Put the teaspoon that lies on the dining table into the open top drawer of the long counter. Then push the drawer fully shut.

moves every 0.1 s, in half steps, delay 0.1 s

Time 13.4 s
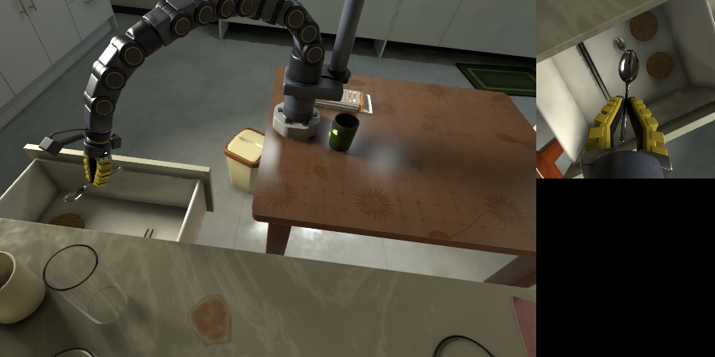C549 R416628356477592468419500559001e459560403

R503526493e498514484
R503552486e496530477
R503574482500498500500e493552474
R502590484e493566474
R502598490e497574475
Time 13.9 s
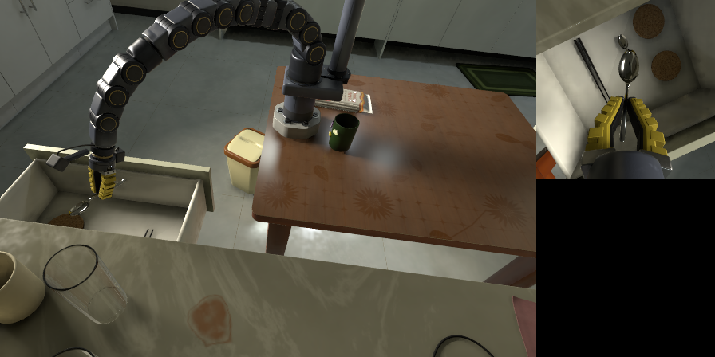C549 R417638354478592468419500558001e458567399

R503604497e499582480
R501600498e502588486
R500592500e504586491
R500580500
R499562502
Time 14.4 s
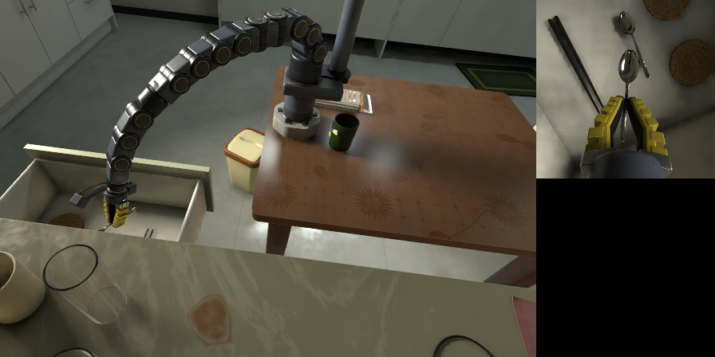C549 R417665352478592468419500558001e457589394

R499544502
R500530500
R502528501
R500520500
R500516500
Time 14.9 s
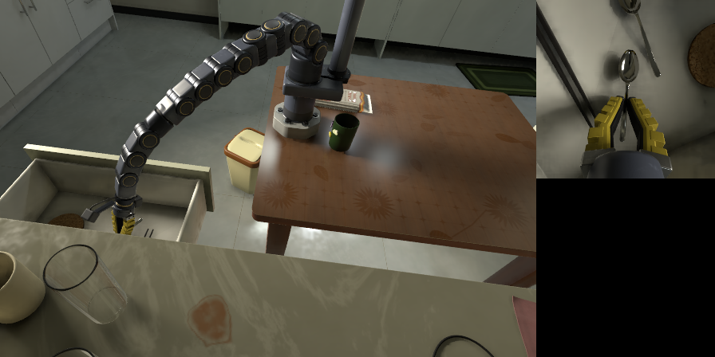C549 R417677352478592468419500558001e458602394

R500510500
R502506501
hold
hold
R502504501500500500518
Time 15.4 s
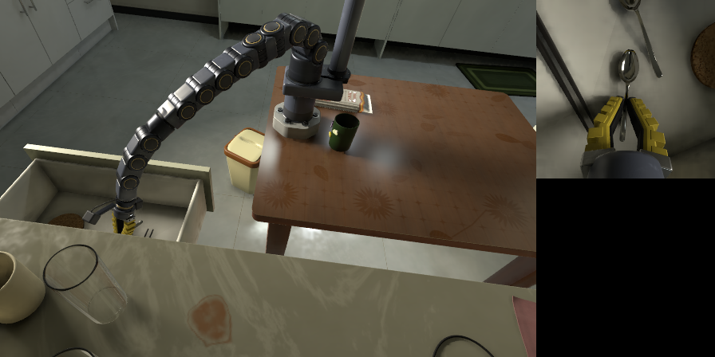C549 R417679352477592468419500558002e458604394

R502500501
R500488500
R500474500
R500458500
R500442500
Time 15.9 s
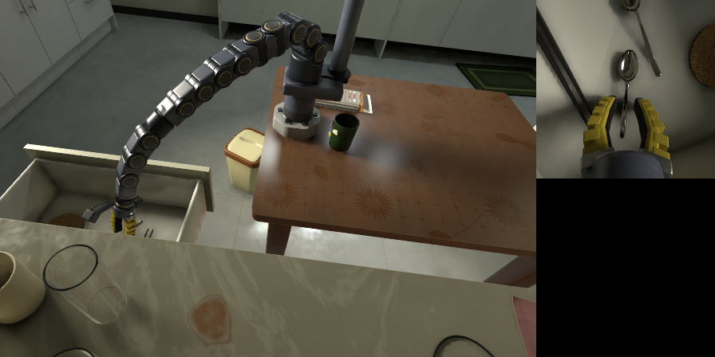C549 R417677353477592468419500558026e458601394

R501426503
R499406504
R501396509
R501392513501496498500
R509396532501490498500
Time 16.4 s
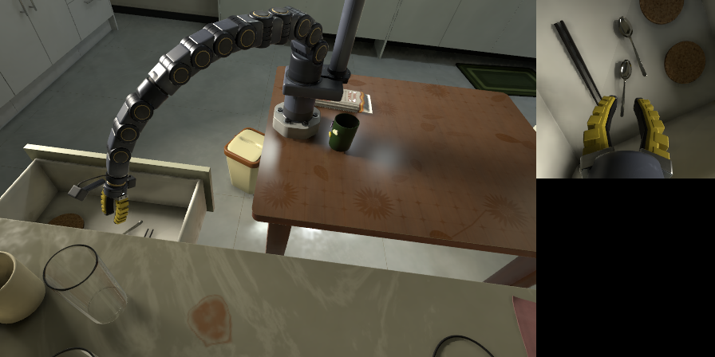C549 R417655354477592468419500558026e458579395

R516408552501484498474
R526436575498474499500
R532462593496468499500
R536484603494464500500
R539496606494464500500
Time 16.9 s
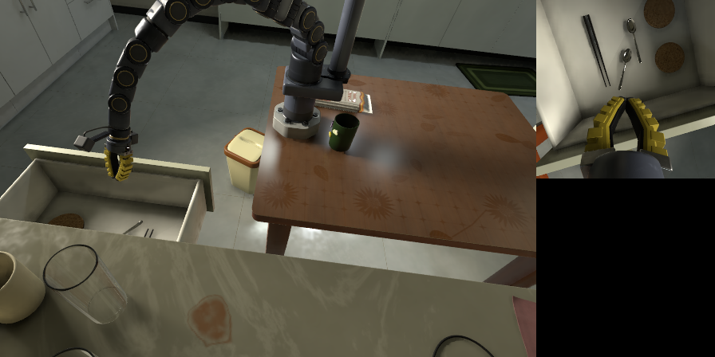C549 R423634370483591463410501543000e458554410

R541502603491466501500
R538508599490468503500
R531520579491474505500
R523540556494482504500
R510558528495490502500
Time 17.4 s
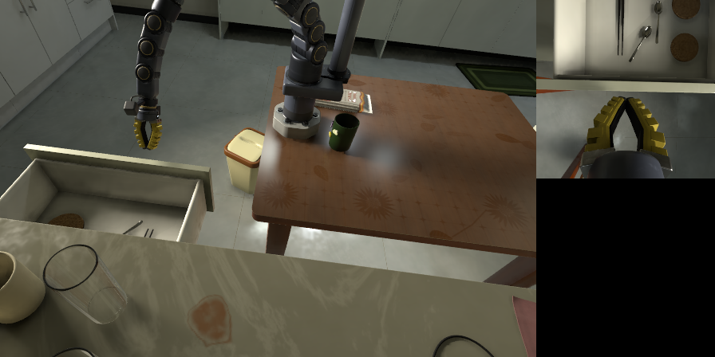C549 R433636395494588452401501514000e457553440

R503568503
R499552482
R496526468502500501500
R498510462
R496502462
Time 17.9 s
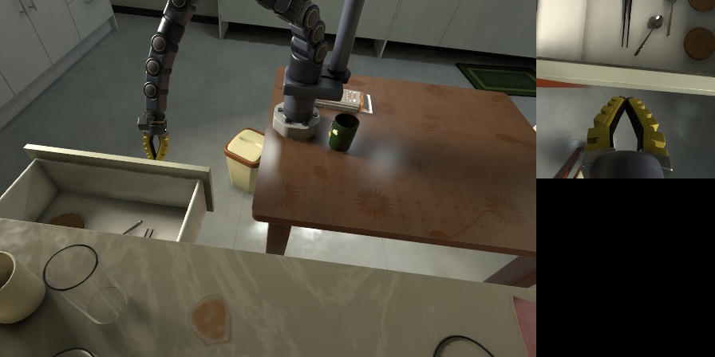C549 R434649395495586450400500510000e456565439

R494500455497500501500
R493500441496500500500
R494500424493500501500
R491500410493500501500
R491500404491500501500
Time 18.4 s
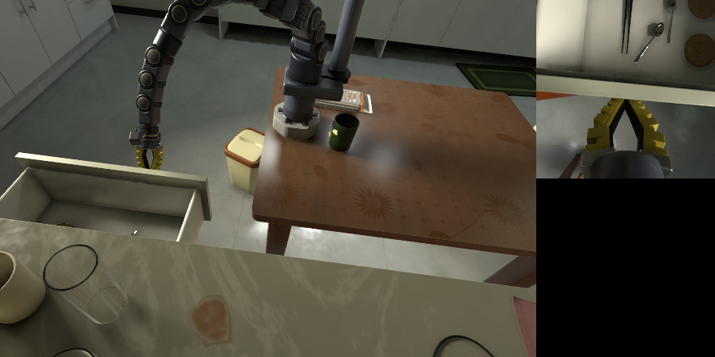C549 R432649381495585448400500510000e458568426

R489500403491500501500
R489502403491500501500
R491500404491502501500
R490500406490502503500
R490500406490500503500
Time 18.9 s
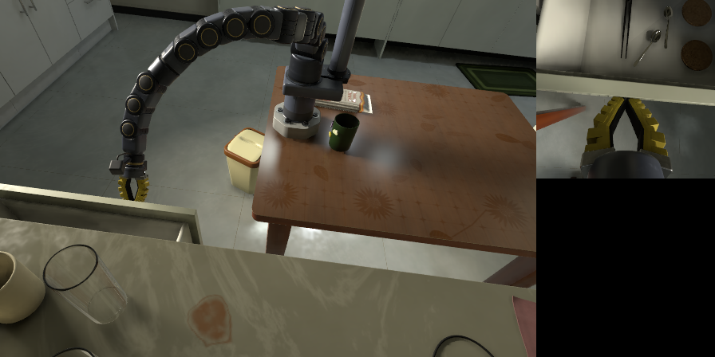C549 R430650355495581441400500510000e463576404

R492500417493500501500
R495500433496500500500
R494500455496500500500
R496502468
R494500476
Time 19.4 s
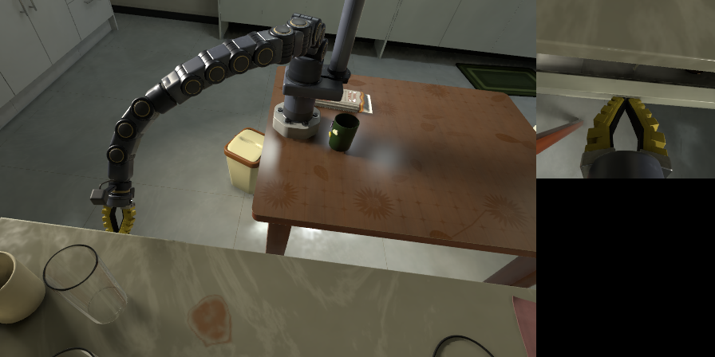C549 R428650335494577436400500509000e465586391

R497502481
R497500481
R498500484
hold
R500500494
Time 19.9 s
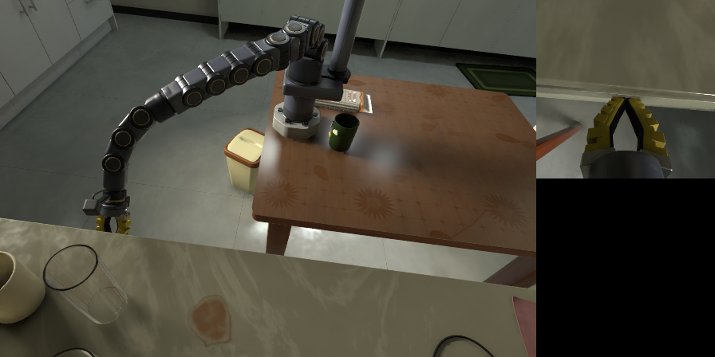C549 R427650329494577436400500509000e465590388

hold
hold
R502498505
R503498519500500500538
R503494540502500501500
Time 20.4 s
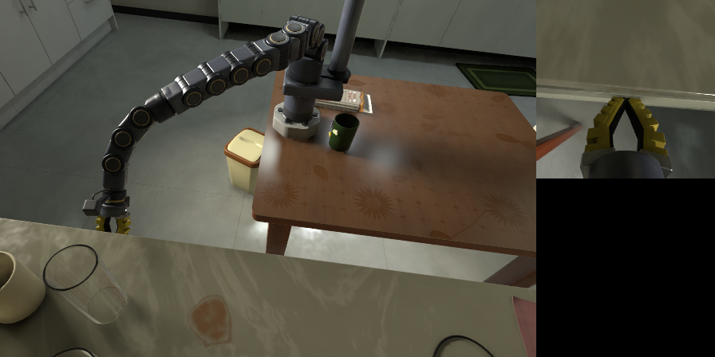C549 R428650330494577436400500509000e465590388

R505486558506500500540
R509470564514500497540
R508454561520500497540
R503450551522500498540
R504456538520500497527
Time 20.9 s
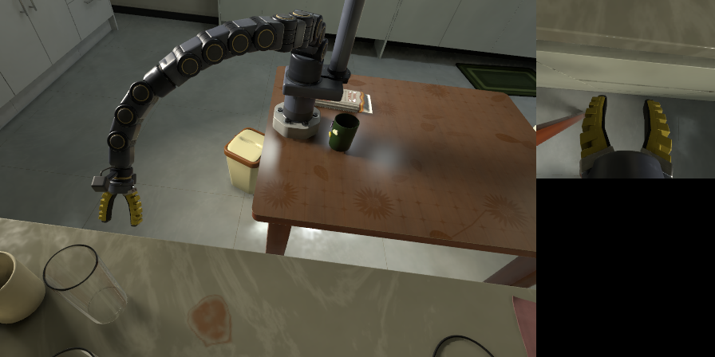C549 R429644344494582443401500510060e464574396

R501468524516500498500
R498478514509500499500
R499492508505500498500
R501498503503500499500
hold
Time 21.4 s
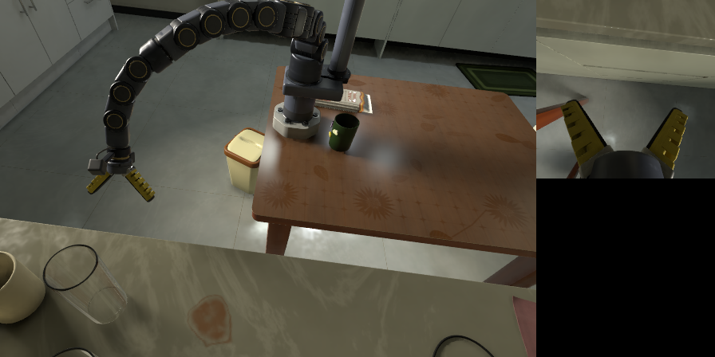C549 R429636350495588453401500510088e464565398

hold
hold
hold
hold
hold
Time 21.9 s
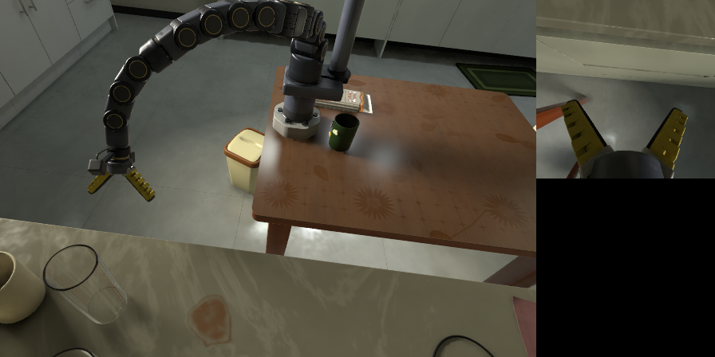C549 R430636350495588453400500510088e464565398

hold
hold
hold
hold
hold
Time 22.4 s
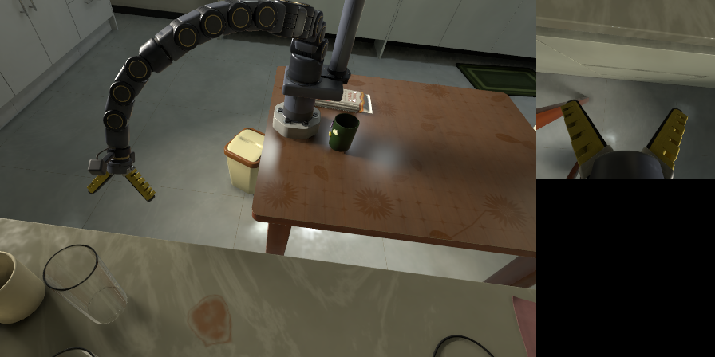C549 R430636350495588453400500510088e464565398

done
